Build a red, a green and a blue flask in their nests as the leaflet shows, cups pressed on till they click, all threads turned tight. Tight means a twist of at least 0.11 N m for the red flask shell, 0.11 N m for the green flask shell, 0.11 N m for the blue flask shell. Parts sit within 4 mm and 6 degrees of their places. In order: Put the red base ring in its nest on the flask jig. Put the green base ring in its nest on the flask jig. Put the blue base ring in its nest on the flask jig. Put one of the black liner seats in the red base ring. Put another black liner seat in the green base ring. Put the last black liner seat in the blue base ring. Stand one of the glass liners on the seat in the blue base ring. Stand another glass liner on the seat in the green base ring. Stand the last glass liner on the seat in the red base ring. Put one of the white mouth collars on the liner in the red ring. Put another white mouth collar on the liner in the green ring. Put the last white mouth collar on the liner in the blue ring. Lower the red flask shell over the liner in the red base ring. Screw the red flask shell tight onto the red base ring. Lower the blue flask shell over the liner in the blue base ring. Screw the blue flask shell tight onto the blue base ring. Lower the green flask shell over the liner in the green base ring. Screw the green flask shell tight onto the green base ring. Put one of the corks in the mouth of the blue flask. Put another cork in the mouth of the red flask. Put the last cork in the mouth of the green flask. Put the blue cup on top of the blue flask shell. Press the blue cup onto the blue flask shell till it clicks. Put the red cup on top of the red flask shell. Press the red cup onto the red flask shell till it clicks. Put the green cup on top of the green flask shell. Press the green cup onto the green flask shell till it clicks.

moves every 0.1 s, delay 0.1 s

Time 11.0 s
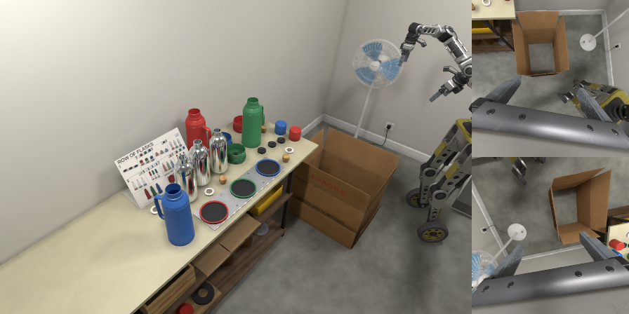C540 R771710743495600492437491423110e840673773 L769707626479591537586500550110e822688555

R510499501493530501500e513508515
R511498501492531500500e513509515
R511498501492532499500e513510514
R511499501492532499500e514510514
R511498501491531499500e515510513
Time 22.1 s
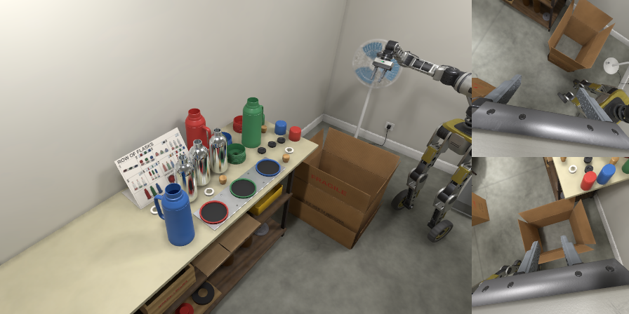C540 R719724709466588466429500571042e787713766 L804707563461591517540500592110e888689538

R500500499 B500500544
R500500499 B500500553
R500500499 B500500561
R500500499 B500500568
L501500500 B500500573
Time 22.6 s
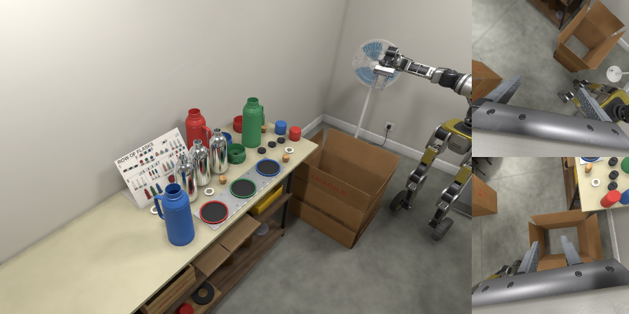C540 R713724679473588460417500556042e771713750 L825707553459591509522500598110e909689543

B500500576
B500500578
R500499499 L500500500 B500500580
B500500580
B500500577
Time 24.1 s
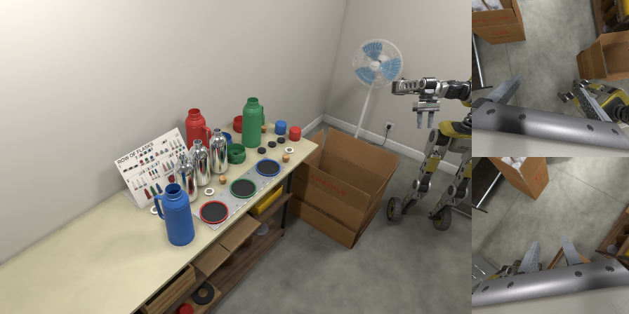C540 R737724578504588452400500492042e738713666 L903707549462591481456500590110e977689597

B510500495
B518500492
B525500489
B532500485
B539499482
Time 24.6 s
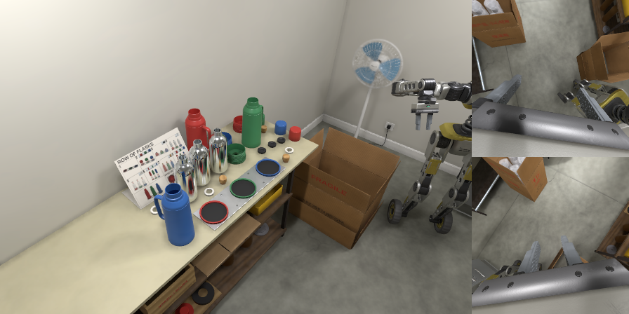C540 R732724574502588452400500495042e736713663 L897707540461591482459500591110e974689588

B546499480
R499501499 L498501498 B552499477
B556499475
L500500499 B560498473
B564498471
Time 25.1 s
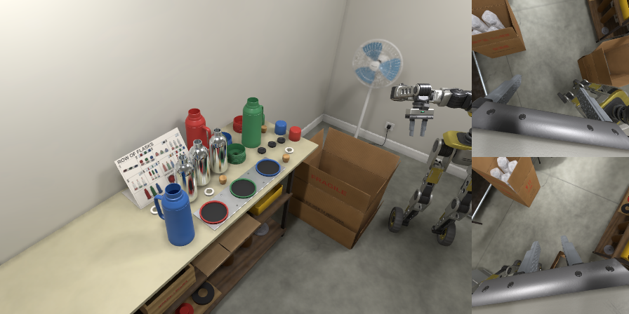C540 R717724560498588452400500504042e729713649 L879707512460591486466500594110e960689555

R499501500 B568498469
B570498468
B571498468
B572498467
B572498467
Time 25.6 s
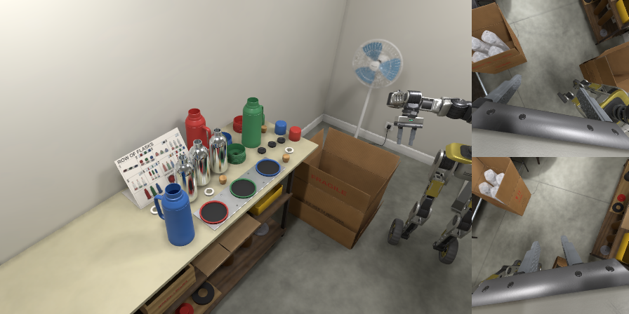C540 R695724543493588452401500515042e718713630 L850707476459591491478500598110e936689510

B571498468
B569498469
B566498470
B563498471
B559498473
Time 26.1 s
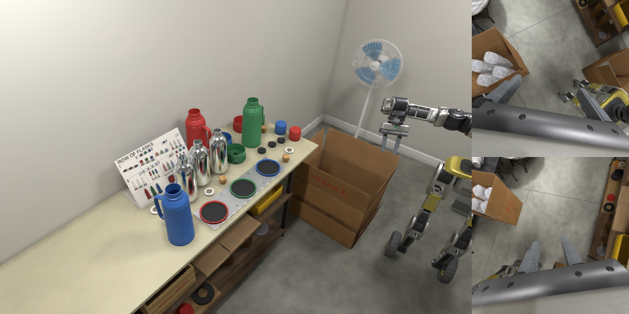C540 R670724528487588454404500527042e703713612 L817707444458591496490500599110e906689467

B554499476
B548499478
B542499481
B536499484
R501500500 B530500487
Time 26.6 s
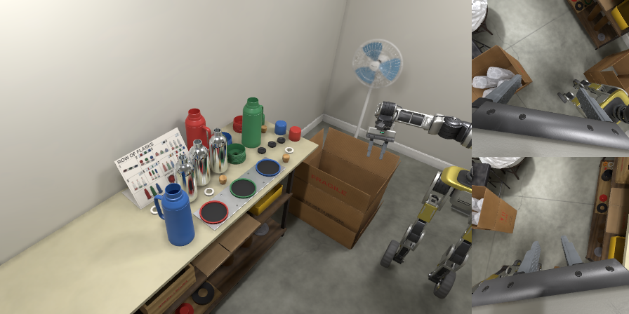C540 R652724520483588455406500535042e691713600 L791707423458591499498500600110e880689438

B522500489
R501499500 B515500493
hold
B503500497
B505500492
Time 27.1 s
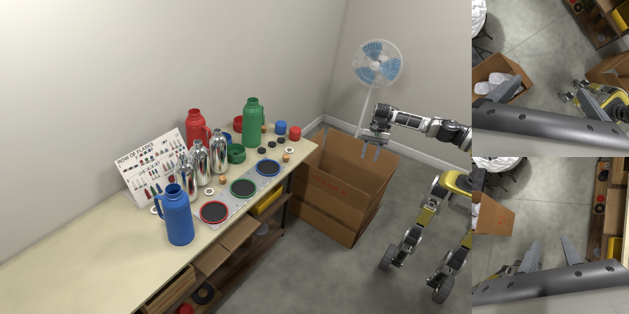C540 R646724517482588455407500538042e687713596 L782707417458591500501500600110e870689427

B510500485
B516500478
R499501500 B521500471
B525499464
L499500500 B529499458
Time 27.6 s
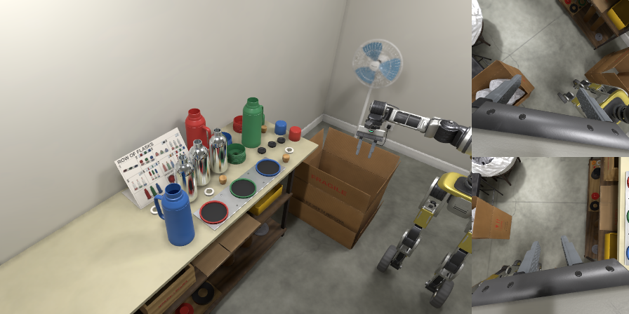C540 R640724524478588457411500545042e687713599 L768707414458591504509500600110e858689418

B533499452
B537498446
B541497441
R499501501 B545497436
B547497431
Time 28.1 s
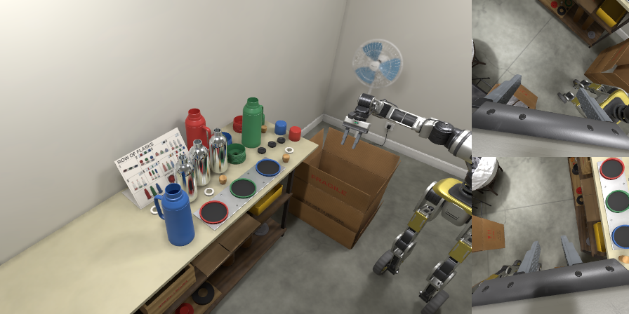C540 R628724543470588462421500561042e688713606 L730707409459591512528500596110e822688397

R500500501 L499501500 B550497427
L499500501 B552497424
B554496421
B556496419
B557496417
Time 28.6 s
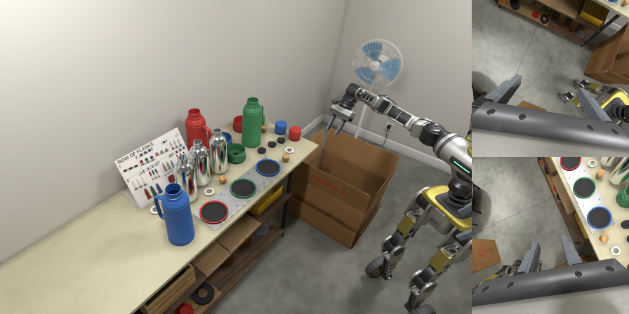C540 R616724574461588472442500581042e692713617 L677707416465591523554500584110e763688379

B558495416
B558495415
B558495415
B557496416
B557496418
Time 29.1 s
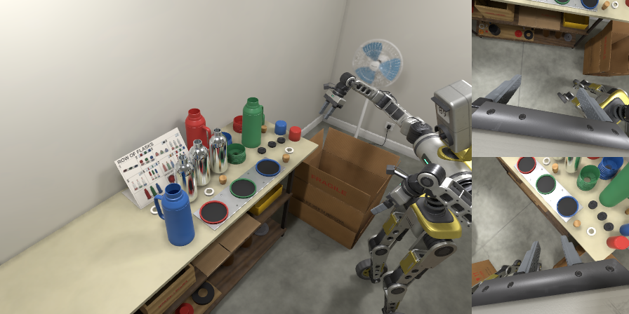C540 R614724610454588486470500595042e700713628 L622707442474591533578500563110e692688379

B555496420
B554496422
B552496424
B549497428
B546497433
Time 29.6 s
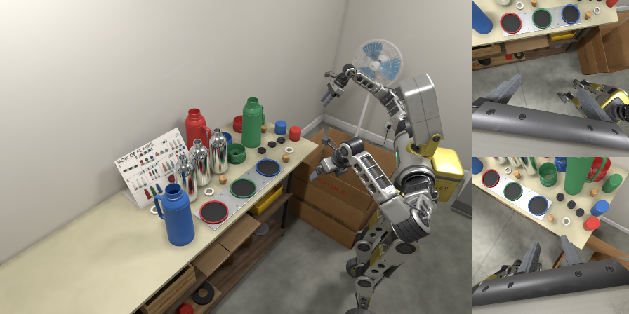C540 R622724643452588500499500600042e709713635 L581707479484591539593500537110e629688399

B543498438
R500500500 B540498442
B536498447
L501500499 B532498453
B527499460
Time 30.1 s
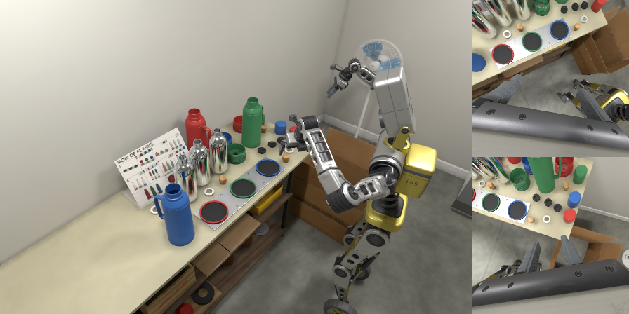C540 R635724665453588510521500598042e718713638 L558707515493591542599500516110e586688427

B523500467
R500500499 B518500473
R499500499 B514500480
L500499499 B509500487
B504500494
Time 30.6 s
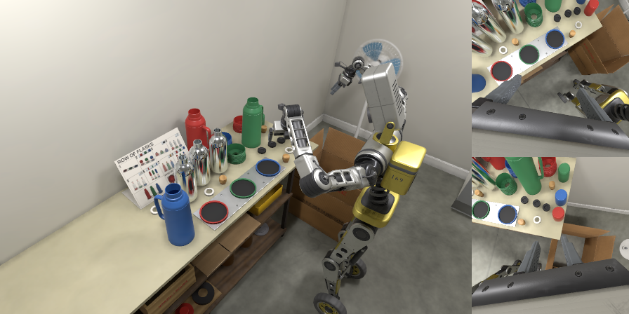C540 R642725674454588515532500595042e723713639 L551707533498591542600500505110e566688445

R500499499 L500500498
R500499499
hold
hold
hold
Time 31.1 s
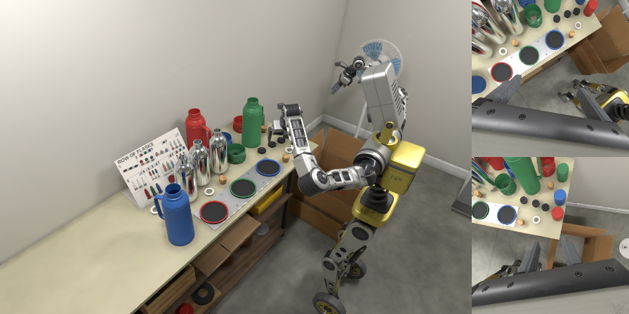C540 R642724674454588515532500595042e723713639 L550707533498591542600500505110e565689446

hold
R500489508500503501500
R502479517500506501500
R511474528501508501500
R522475536501510502500
R531480540501511502500
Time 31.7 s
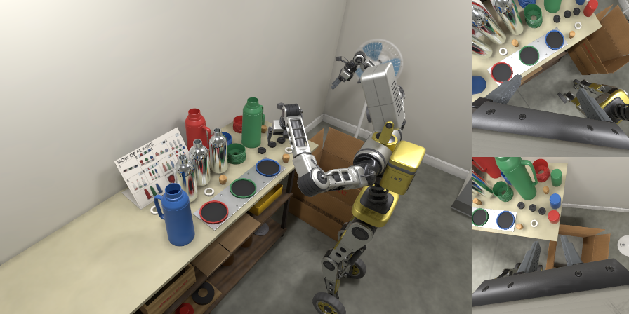C540 R644717681455587519539500592042e719712640 L550707533498591542600500505110e565689446

R536485540501511502500
R539490540502511502500
R541494539502511502500
R543497538502511502500
R544499536502510501500
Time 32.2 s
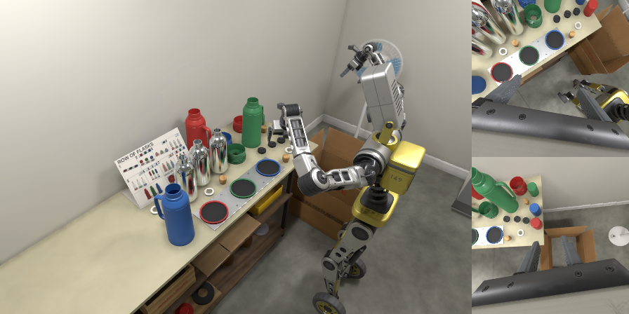C540 R664709703456585530557501582042e718710641 L550707533498591542600500505110e565689446

R544501536502510501500
R544502535502511501500
R542502532502510501500
R537502528502509501500
R528503521502507501500
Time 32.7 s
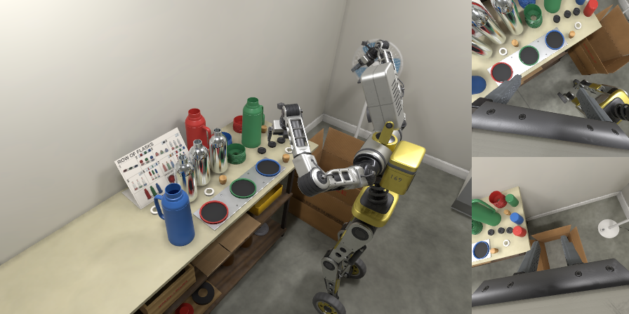C540 R687710721460583539571501571042e716706641 L550707533498591542600500505110e565689446

R519502515502505500500
R510501508
hold
hold
B500500499
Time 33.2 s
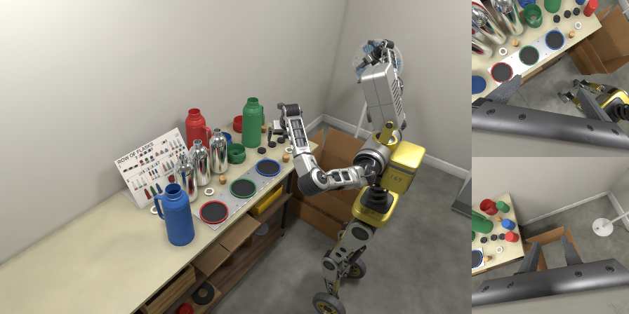C540 R696711727462581544576500565042e714702641 L550707533498591542600500505110e565689446

B500500489
B500500472
R502500500 B500500455
R503501500 L501500502 B500500447
R502500500 B500500450
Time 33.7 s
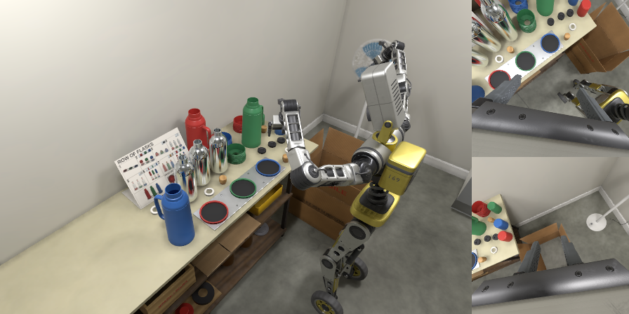C540 R716711724467582547582500557042e723703637 L552707544502591542600500495110e560689454

L500500500 B500500461
R498499500 B500500479
R498500500 L499500499 B505500495
R497500501 L499500499 B516500502
B531500502
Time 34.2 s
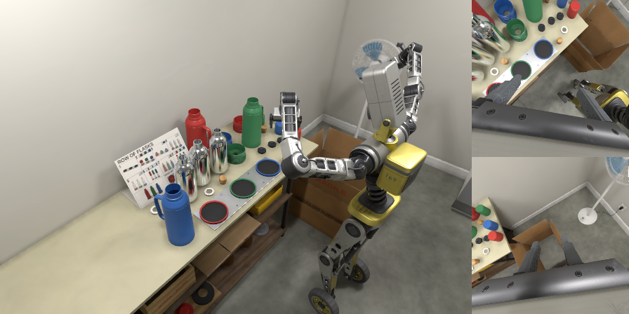C540 R735710719471581551587500550042e736703631 L555707556506591542599500486110e552689468

B544500501
R499502502 B554500500
B559500500
B559500501
L500500500 B554500501
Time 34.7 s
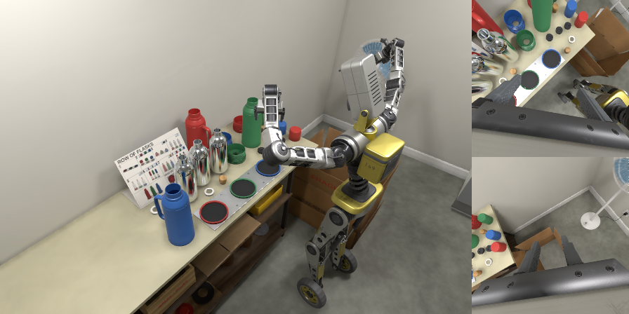C540 R716711739471581550587500550042e719703649 L536707576506591542599500486110e537689485

B546500501
B535500500
B522500500
B508500501
B500500507
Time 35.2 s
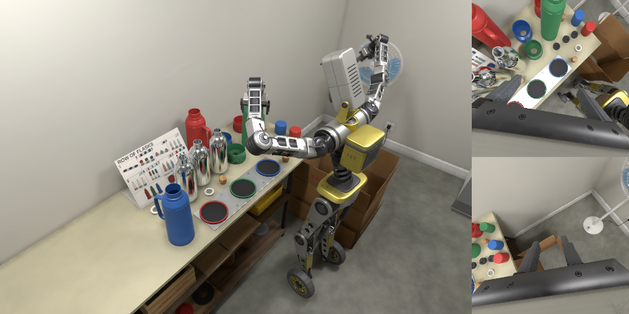C540 R702711755471582550587500550042e704703666 L523708591506591542599500486110e522689502

B498500516
B499500526
R497500501 L498501500 B500500536
R497500501 B501500545
B501500554
